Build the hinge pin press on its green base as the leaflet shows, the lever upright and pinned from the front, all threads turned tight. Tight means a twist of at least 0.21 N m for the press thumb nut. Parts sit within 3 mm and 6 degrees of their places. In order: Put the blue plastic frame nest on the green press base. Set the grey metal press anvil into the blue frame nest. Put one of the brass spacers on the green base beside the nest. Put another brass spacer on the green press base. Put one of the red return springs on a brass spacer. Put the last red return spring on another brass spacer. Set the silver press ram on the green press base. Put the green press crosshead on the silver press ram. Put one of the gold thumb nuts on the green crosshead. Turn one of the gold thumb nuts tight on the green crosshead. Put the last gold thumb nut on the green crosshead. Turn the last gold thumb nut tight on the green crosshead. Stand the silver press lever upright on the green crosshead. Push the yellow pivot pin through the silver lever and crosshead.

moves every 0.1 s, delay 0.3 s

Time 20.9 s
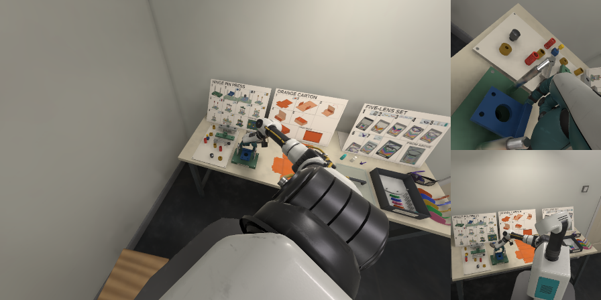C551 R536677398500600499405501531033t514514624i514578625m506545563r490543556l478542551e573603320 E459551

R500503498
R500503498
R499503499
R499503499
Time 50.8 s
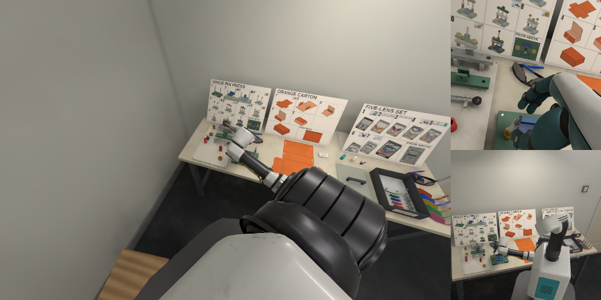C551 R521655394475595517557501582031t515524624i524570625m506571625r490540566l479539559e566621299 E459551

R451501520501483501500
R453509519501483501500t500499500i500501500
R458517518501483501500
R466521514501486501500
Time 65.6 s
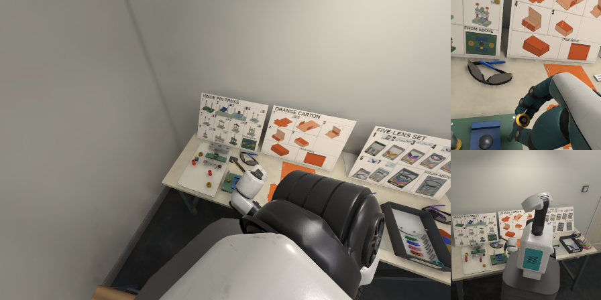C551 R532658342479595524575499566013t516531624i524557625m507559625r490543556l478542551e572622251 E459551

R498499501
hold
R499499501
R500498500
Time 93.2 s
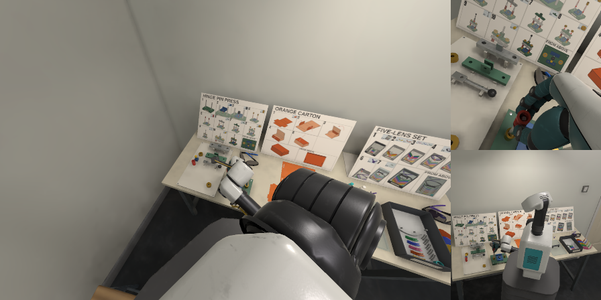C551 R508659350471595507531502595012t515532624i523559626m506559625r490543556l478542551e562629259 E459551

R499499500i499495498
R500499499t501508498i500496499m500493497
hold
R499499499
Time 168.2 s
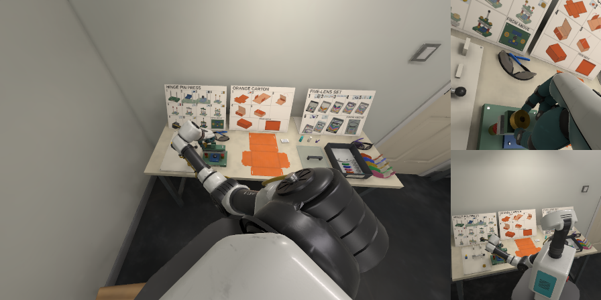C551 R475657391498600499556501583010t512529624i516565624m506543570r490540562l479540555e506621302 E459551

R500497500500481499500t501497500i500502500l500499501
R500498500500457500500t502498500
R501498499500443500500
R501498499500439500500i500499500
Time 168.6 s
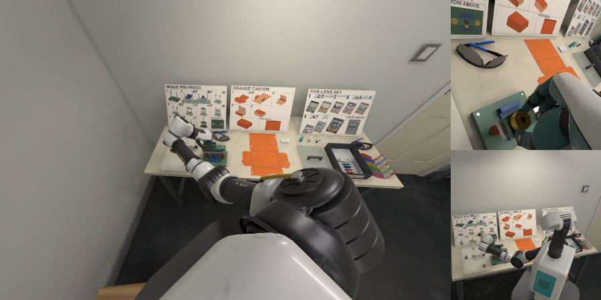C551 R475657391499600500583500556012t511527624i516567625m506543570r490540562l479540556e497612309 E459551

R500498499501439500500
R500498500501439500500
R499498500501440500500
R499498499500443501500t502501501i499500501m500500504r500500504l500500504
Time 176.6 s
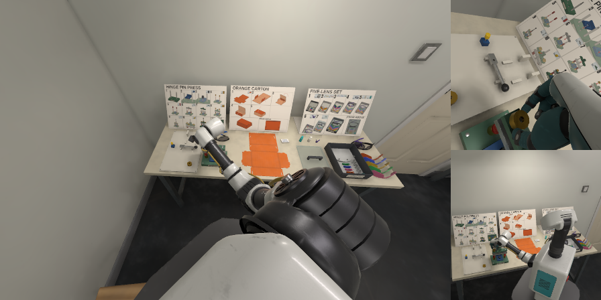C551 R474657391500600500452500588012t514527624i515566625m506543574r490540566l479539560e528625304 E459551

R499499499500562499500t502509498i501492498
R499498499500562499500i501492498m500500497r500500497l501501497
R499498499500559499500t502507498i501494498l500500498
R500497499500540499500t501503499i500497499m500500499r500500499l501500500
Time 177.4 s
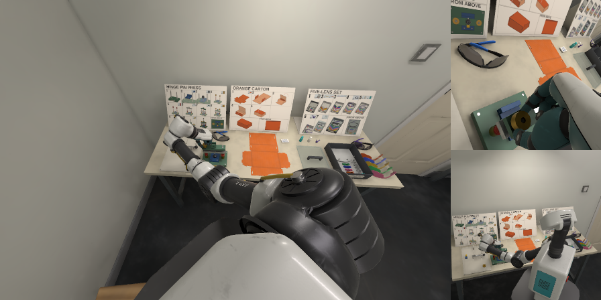C551 R475657391500600500585500553013t513527624i515565625m506544570r490540562l479539556e497612309 E459551

R501498499501440500500t501498500m500500501r500500501l500500501
R500498499501438500500t501500500r500500502
R500498499501438500500m500500502l500500501
R499498500501440500500
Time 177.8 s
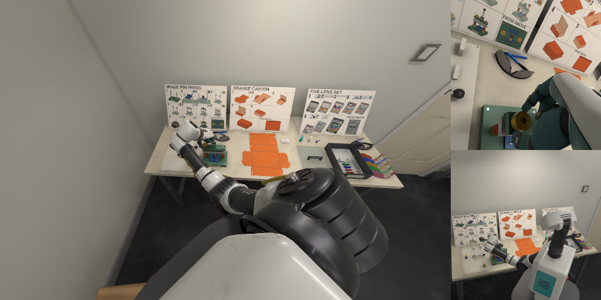C551 R475657391500600499541501591018t514523624i515569625m506544572r490540564l479539558e505620302 E459551

R499498500500443501500t501501500
R499498499500458501500t501505500i500496500
Rl501500501
Rt500504500i500496500
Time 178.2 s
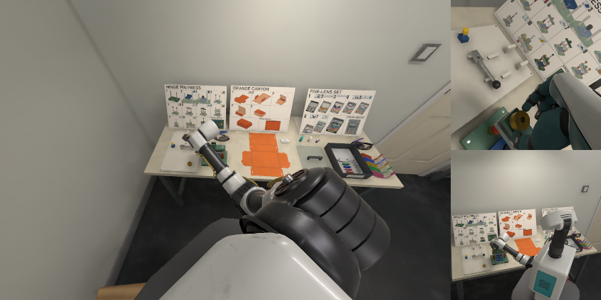C551 R475657392501600501456500590018t514523624i515570625m506543574r490540566l478539559e523626302 E459551

Rt500503499i500497499l501500500
R499498499t501508498i501493498m500500497r500501498l500500498
Rt502513496i502488496r500500497
Rm500500497r500500497l501500497
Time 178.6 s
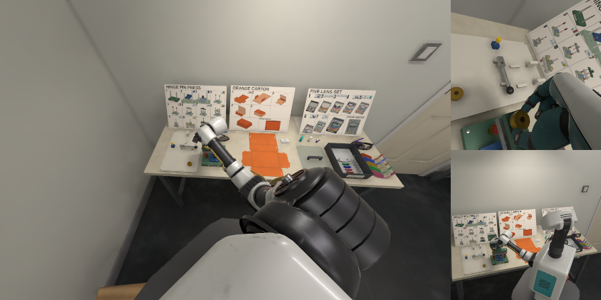C551 R474657391500600501434500575013t515527624i515566625m506544574r490540566l479539560e530624306 E459551

R499498499500506500500t501513497i501489497m500500497r500500497
R500498499500525500500m500500497r500500497l501500498
R500498499500544500500t502513497m500500497r500500497l500500498
R500498499500556500500m500500497r500500497l500500498
R500498499500561500500
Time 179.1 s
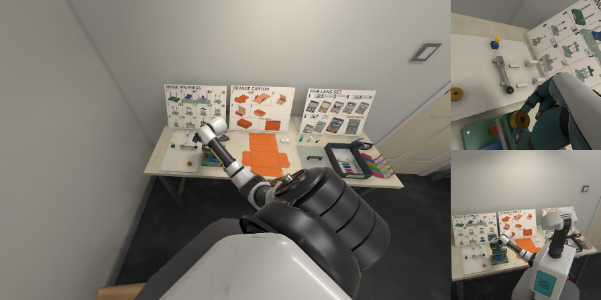C551 R474657391500600500437500577011t515528624i516564624m507544570r490540562l479539556e530624306 E459551

R499498499500563499500m500500497r500501498l500501498
R499498499500562499500
R499498499500561499500
R500498499500557499500t502511498i501491498m500501499r500501499l500501499
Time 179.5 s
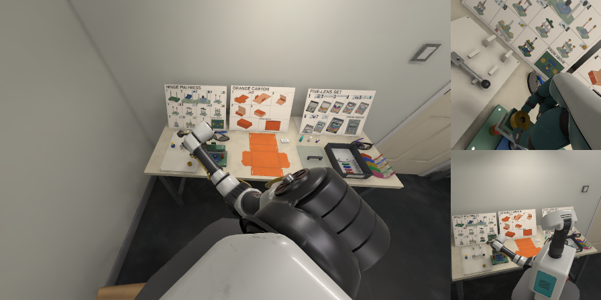C551 R475657391499600499504501600011t515528624i516564625m507544566r490540559l479539554e515625300 E459551

R500497499501537499500t501504499i500497499r500500499l500500499
R500497499500511499500t501499500i500501500m500500501r500500501l500500501
R500498499500481499500t501497500i500503500l500499501
R501498499500457500500r500500501
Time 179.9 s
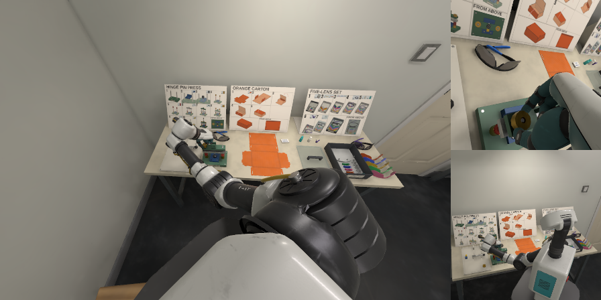C551 R475657391499600500578501562011t513528624i515564625m507544564r490541558l479541552e499614307 E459551

R501499498500444500500t501498500
R501498499501439500500t501498500i500501500m500499503r500500502l500500502
R500498499501438500500
R500498500501439500500i500501500m500500504
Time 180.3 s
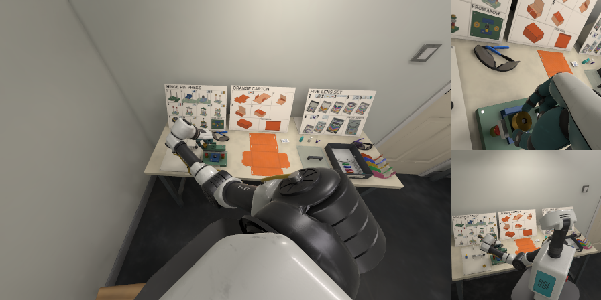C551 R475657391499600500566501575015t514526624i515567625m507544565r491541558l478540553e502617304 E459551

R499498500500441500500i500501500m500500505r500500502l500500502
R499498499500443501500t501502500i500500501m499500506r499499506l501499505
R499498499500460501500t501505500i500497500
R500498498500484501500i500496500
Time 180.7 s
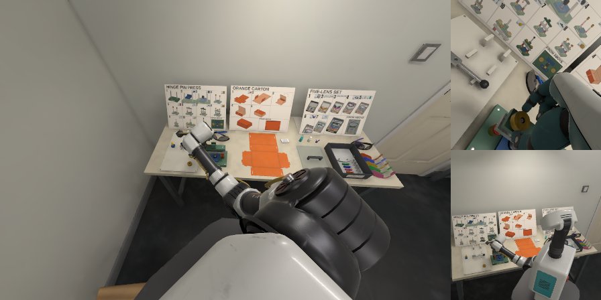C551 R475657392500600500485500599017t514524624i515569625m507543568r491541560l478540555e519626300 E459551

R499498498500513501500i500497499
R499499498500538501500t501507498i501494498m500501498r500501498l500500498
R499499498500553500500t501511497i501489497m501500497r500500497
R499499498500560500500t502512497i501489497m500500497l501500497
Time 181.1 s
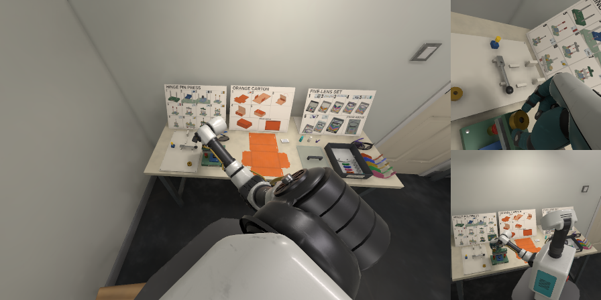C551 R474657391500600500434500576014t515526624i515567625m506543574r490540566l479539560e530624306 E459551

R499499499500562500500t502512497i501488497m500500497r500500497
R499499499500563500500t503512497m500500497r500500497l501501497
R499498499500562499500t503513497m500500497r500500497
R499498499500561499500m500500497r500501497l500500498
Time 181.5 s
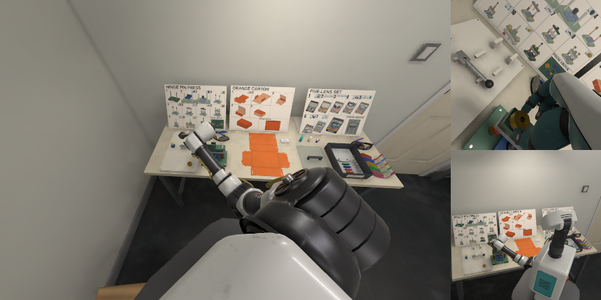C551 R475657391500600500495500600011t514528624i515565624m506543571r490540563l479539557e517625300 E459551

R499498499500547499500t502507499i501494499m500500499r500500499
Rt501500500i500499500m500500502r500500502l500500501
R499498499500493500500t501498500i500502500
R500498499500466500500t501497500i500502500
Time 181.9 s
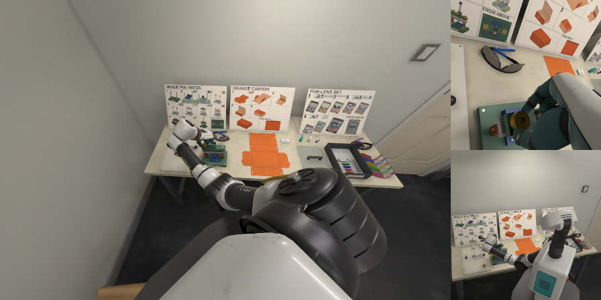C551 R475657391499600500574501568011t513528624i515564624m506543567r490540560l479540554e500616306 E459551

R501498499500448500500
R501498499501441500500l501500501
R500498499501439500500t501499500i500501500m500500502r500500502l500500502
R500498500501439500500
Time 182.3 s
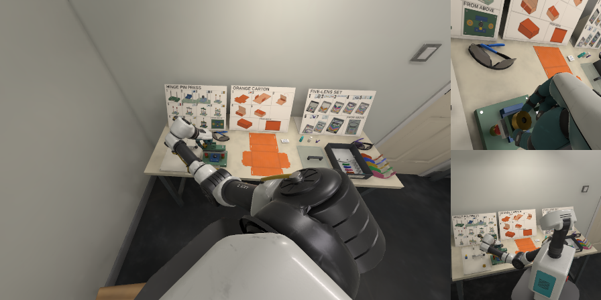C551 R475657391499600500571501570014t513526624i515567625m506543569r490540562l479540555e500616305 E459551

R500498500501439500500t501499500i500502500m500500502r500500502
R499498499500441501500m500500502r500500502l500500501
R499498499500452501500t501505500i500497500m500500503r500500502l501499502
R499498499500474501500t501504500r500500502
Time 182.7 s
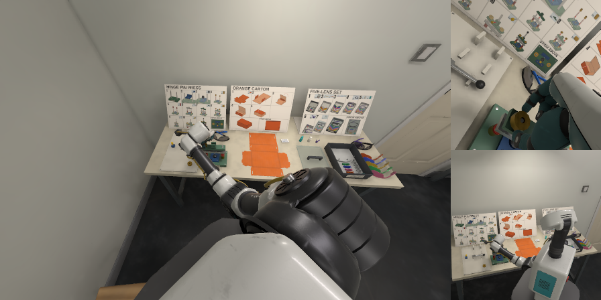C551 R475657392500600500494500600016t514524624i515568625m506543570r490540563l478540557e517625300 E459551

R499498499500502501500t501504500
R499498498499529501500t500502500i500499500
R499499498499548500500t501507499i501495499m500500499r500500498l500501499
R499499498500558500500t501512497i501490497m500500497r500500497l500500497
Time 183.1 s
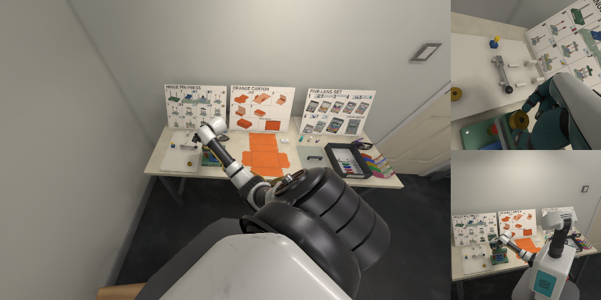C551 R474657391500600501434500575014t515526624i515567625m507543573r490540566l479539559e530624306 E459551

R499499499500562500500t503513497i502489497r500500497l501500497
R499499499500563500500t504514497i502488497m500500497r500500497l501500497
R498499499500562499500i501488497m500500497r500500497
R498499500500562499500t505514496m500500497r500500497l500500498
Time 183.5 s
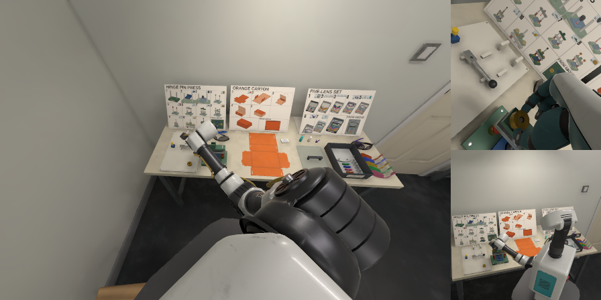C551 R475657391500600500486500599011t513528624i516565625m507543572r490540564l479539558e519626300 E459551

R498498500500555499500t504510498i501492498
R499498500501532499500t501503499i501498499m500500501r500500501l500500501
R499498500501506499500t500499500i501501500m500500502
R500498500500476500500t501497500i501503500
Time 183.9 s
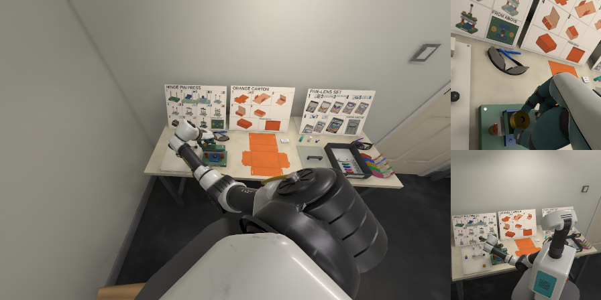C551 R475658391499600500568501574010t513528624i515564625m507543568r490540561l479539555e501617305 E459551

R500498500500454500500t502497500
R501498499500442500500
R501498499501439500500i500499500
R500498499501439500500t501499500i499500500m500500502r500500502l500500502
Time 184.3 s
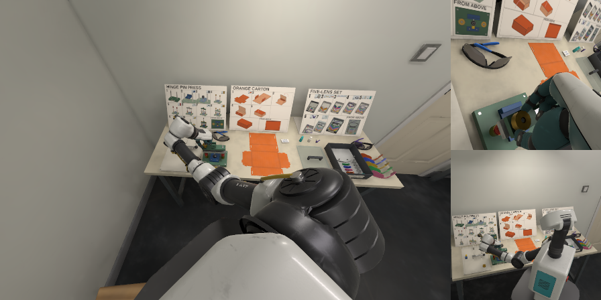C551 R475657391499600500577500564014t511526624i516567625m507543569r490540562l479539555e499614307 E459551

R499498499501441500500t501499500i499501500
R499498500500443500500t501499500m500500503r500500502
R499498499500445501500t501503500i499499500m499500503r500501503l500500503
R499498499500463501500t501505500i499497500
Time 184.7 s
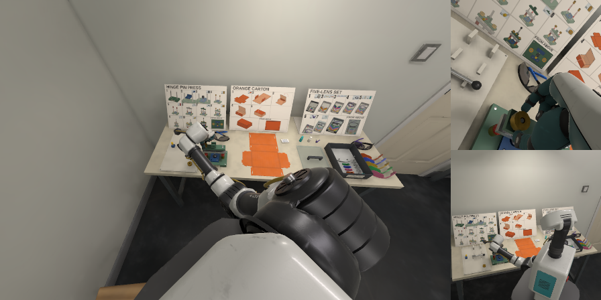C551 R475658392500600500502500600016t513524624i516568625m507543570r490540562l479539556e515625300 E459551

R500498499
Rt501500500i500501500
Rt501504499i501497499m500501500r500500499l500500499
Rt501509498i501492498m500500497r500500497l501500497
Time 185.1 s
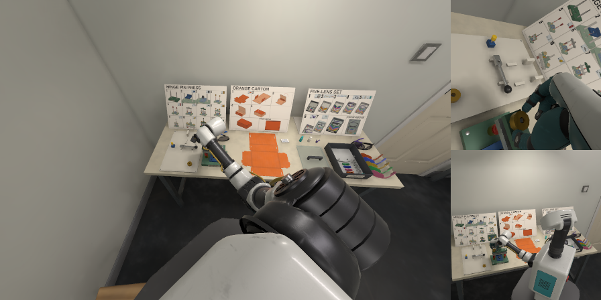C551 R474657391500600501436500577015t514526624i515568625m506543574r490540566l478539559e530624306 E459551

Rt502514497i502488497
R500498499500501500500t502511497i501492498m500500497r500500497l501501497
Rt502512497i501491498m500500497r499500497
Rm500500497l500500498
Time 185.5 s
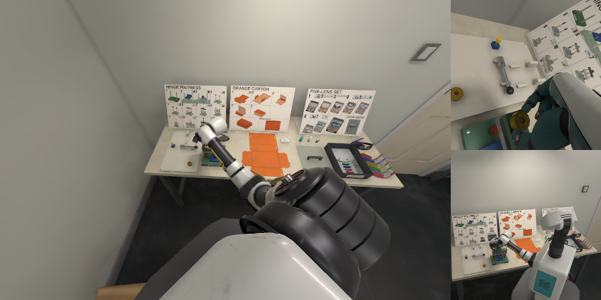C551 R474657391500600500434500575013t514527624i516566624m506543573r490541565l479539559e531624306 E459551

R499498499500508500500m500500497r500500497l500500498
R499499499500529500500i501490497m500500497l500500498
R500499499500547500500t502513497i501489497m500500497r500501497l500501498
R499499498500556500500m500500497r500501497l500501498
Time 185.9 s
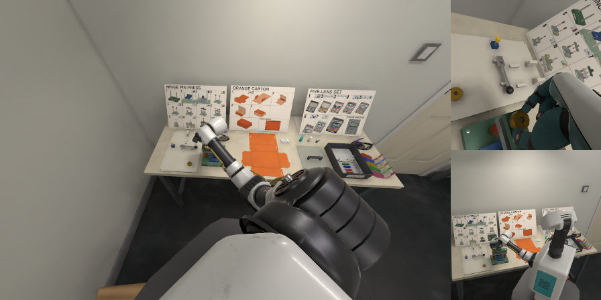C551 R475657391500600500435500576012t515528624i516565625m506543569r490541561l479540555e530624306 E459551

R499499498500559500500m500501498l500501498
R499499499500560500500r500501498
R499499499500561499500
R498498499500561499500m500501499r499501499
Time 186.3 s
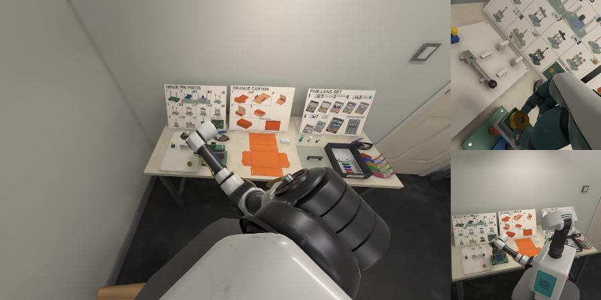C551 R475657391499600500486500599011t514528624i515564624m506543565r490541558l478541553e519626300 E459551

R498498499500556499500t503510498i501492498
R499498499500534499500t501503499i500497499r501500500
R500498500500508499500t501499500i500501500m500499501r501500500
R500498500500478500500t501497500i500503500
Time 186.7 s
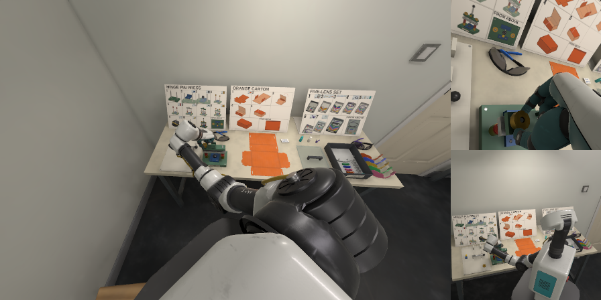C551 R475658391499600500566501575012t513528624i515564624m506544563r490542556l478541551e502617305 E459551

R500498500500455500500i500502500
R501499498501443500500
R501498498501440500500t501498500m500500503r499499502l500499501
R501498499501439500500t502499500i500501500m500500506r499499504l500499503
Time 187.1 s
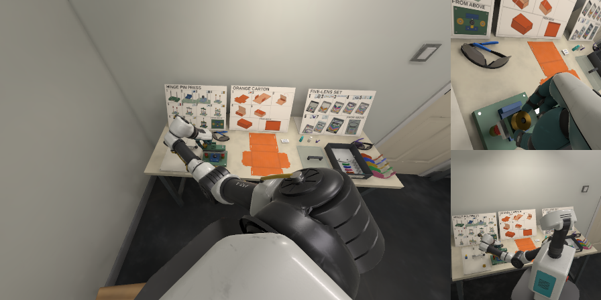C551 R475657391499600500578501563015t512526624i515567625m506544563r491542556l478541551e499614307 E459551

R500498500501440500500i500502501m500499507l500499503
R499498500500442500500m500500504r500499506l501499506
R499498499500444500500t501502500i500499500m500500505r500499507l501499506
R499497499500460501500t501504501i500495500
